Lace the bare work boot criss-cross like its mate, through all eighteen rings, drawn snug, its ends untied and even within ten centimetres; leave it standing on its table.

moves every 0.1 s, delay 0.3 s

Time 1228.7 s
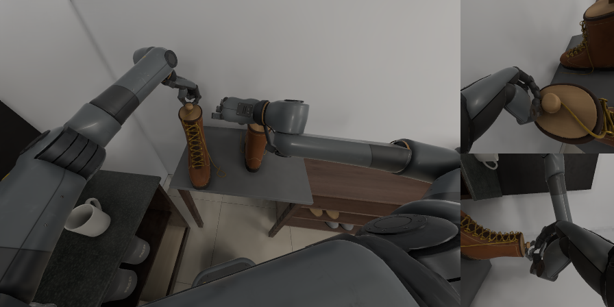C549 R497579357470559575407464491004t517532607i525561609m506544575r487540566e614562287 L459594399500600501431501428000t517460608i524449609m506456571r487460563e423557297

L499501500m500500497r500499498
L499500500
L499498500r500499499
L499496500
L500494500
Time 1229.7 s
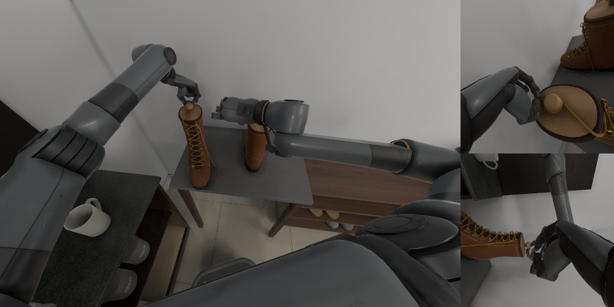C549 R497579357470559575407464491004t517532607i525561609m506544575r487540566e614562287 L458592399500600501431501428000t517460608i524449609m506456565r487458558e423556297

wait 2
L501497500
L502495499
L506492498
L509491498
L512490497
L513490494
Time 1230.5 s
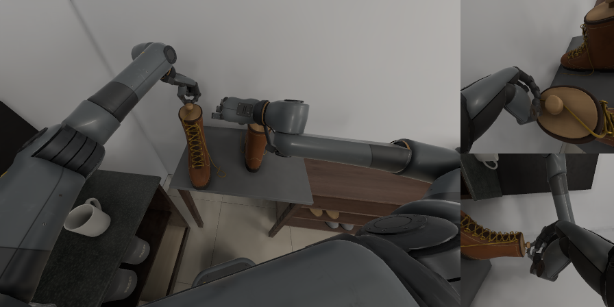C549 R497579357470559575407464491004t517532607i525561609m506544575r487540566e614562287 L459591399500600501431501428000t517460608i524449609m506456565r487458558e424555297

L512487491
L510486489
L504483487
L497482486
L489481486
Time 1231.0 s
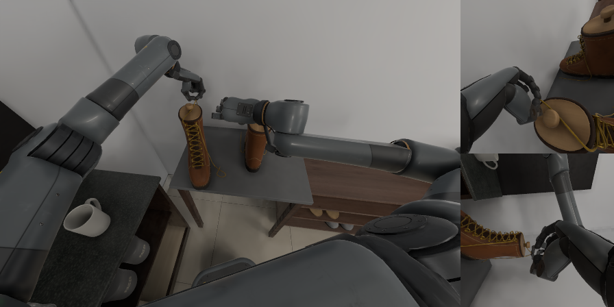C549 R497579357470559575407464491004t517532607i525561609m506544575r487540566e614562287 L465585396500600501431501428000t517460608i524449609m506456565r487458558e422555296

L482483486499500500500
L476487486
L472491485
L471495483e474502484
L470499481e472502481
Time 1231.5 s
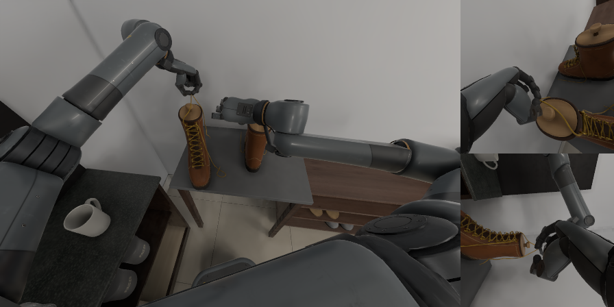C549 R497579357470559575407464491004t517532607i525561609m506544575r487540566e614562287 L462576389500600501431501428000t517460608i524449609m506456565r487458558e414554293

L470503478e473507480
L472507476e474510478
L475511475
L477514475
L480516477
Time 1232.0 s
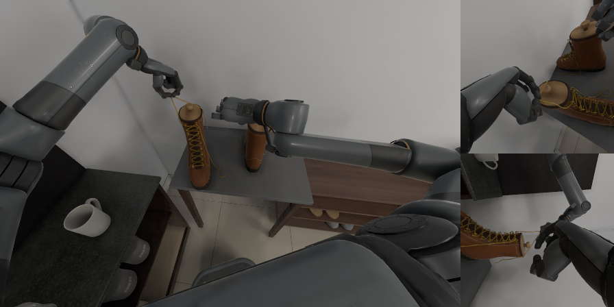C549 R497579357470559575407464491004t517532607i525561609m506544575r487540566e614562287 L446574379500600501431501428000t517460608i524449609m506456565r487458558e399556284

L484515480
L490511486
L494506493
L498503497
hold
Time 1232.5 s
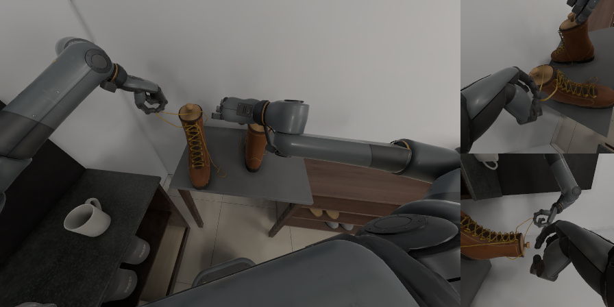C549 R497579357470559575407464491004t517532607i525561609m506544575r487540566e614562287 L434581367500600501431501428000t517460608i524449609m506456565r487458558e387562271

hold
hold
hold
hold
hold
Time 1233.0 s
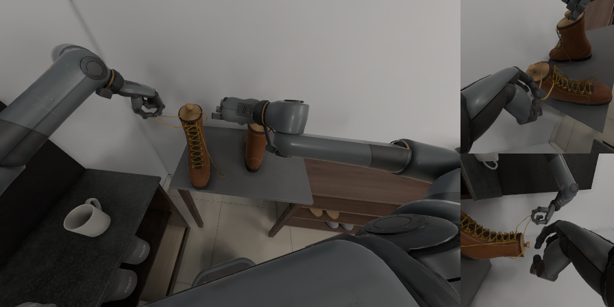C549 R497579357470559575407464491004t517532607i525561609m506544575r487540566e614562287 L433583365500600501431500428000t517460608i524449609m506456565r487458558e386563269

hold
hold
hold
hold
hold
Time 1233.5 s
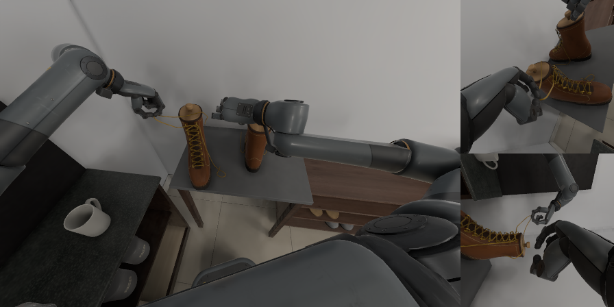C549 R497579357470559575407464491004t517532607i525561609m506544575r487540566e614562287 L433583365500600501431500428000t517460608i524449609m506456565r487458558e386563269

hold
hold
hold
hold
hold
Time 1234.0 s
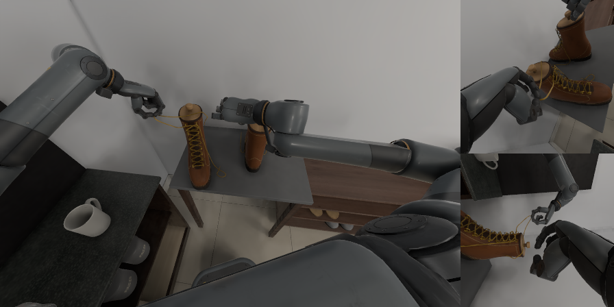C549 R497579357470559575407464491004t517532607i525561609m506544575r487540566e614562287 L433583365500600501431500428000t517460608i524449609m506456565r487458558e386563269

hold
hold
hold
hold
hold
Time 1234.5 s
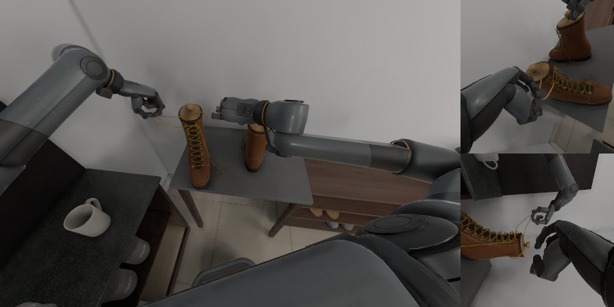C549 R497579357470559575407464491004t517532607i525561609m506544575r487540566e614562287 L433583365500600501431500428000t517460608i524449609m506456565r487458558e386563269

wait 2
L502496500
L504492500
L507487501
L509484501
L509484501
L507487501
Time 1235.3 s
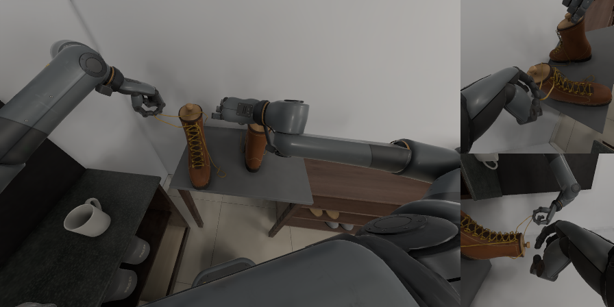C549 R497579357470559575407464491004t517532607i525561609m506544575r487540566e614562287 L434581365500600501431500428000t517460608i524449609m506456565r487458558e386563270

L504493500
L502497500
hold
hold
hold
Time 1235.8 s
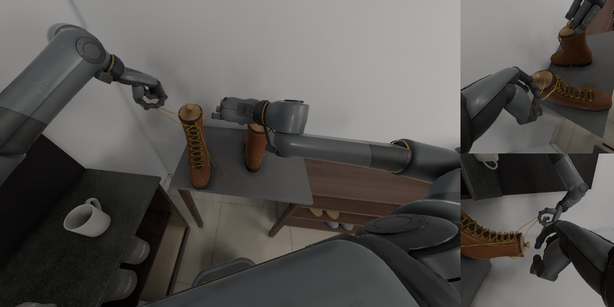C549 R497579357470559575407464491004t517532607i525561609m506544575r487540566e614562287 L437574365500600501431500428000t517460608i524449609m506456565r487458558e388560273

hold
L499499499
L499498499
L499498499
L499498500
L498498500
hold
L499498499
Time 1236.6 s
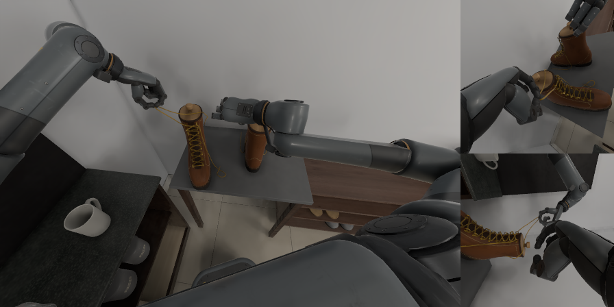C549 R497579357470559575407464491004t517532607i525561609m506544575r487540566e614562287 L437574365500600501431500428000t517460608i524449609m506456565r487458558e388559273

L499498499
L499498499
L498498499
hold
L499498499
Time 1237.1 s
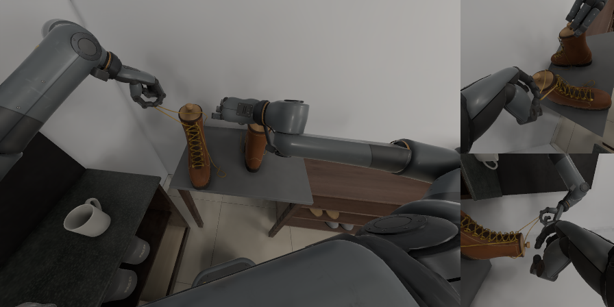C549 R497579357470559575407464491004t517532607i525561609m506544575r487540566e614562287 L436573365500600501431500428000t517460608i524449609m506456565r487458558e388559272

L499498499
L499498499
L498498500
L498498500
L499498499
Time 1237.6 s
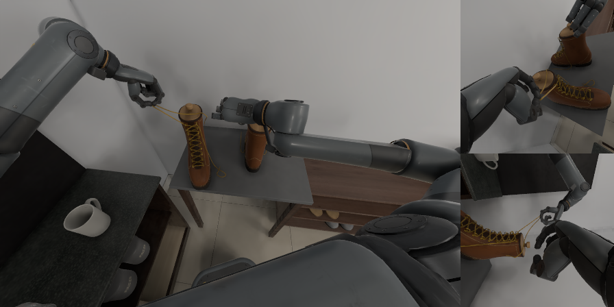C549 R497579357470559575407464491004t517532607i525561609m506544575r487540566e614562287 L436572365500600501431500428000t517460608i524449609m506456565r487458558e387559272

L499498499
L498498499
L498498499
L500500500
hold
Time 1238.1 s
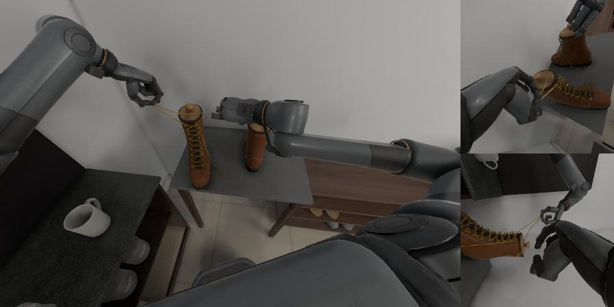C549 R497579357470559575407464491004t517532607i525561609m506544575r487540566e614562287 L435571364500600501431500428000t517460608i524449609m506456565r487458558e387558272

hold
hold
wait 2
L498505499
L497511499
L494520498
